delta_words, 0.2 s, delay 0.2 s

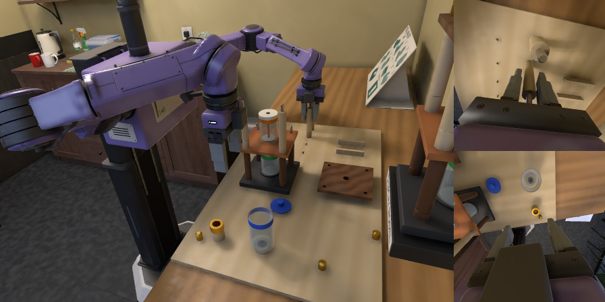R -35 362 559, 0 100 0, -39 0 -92, 70. L 258 529 1033, 0 100 0, 92 0 -39, 31. Base. Camera 627, -6 53 85, 99 10 0

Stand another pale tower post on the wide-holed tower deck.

R right 0 L up 13 close 31
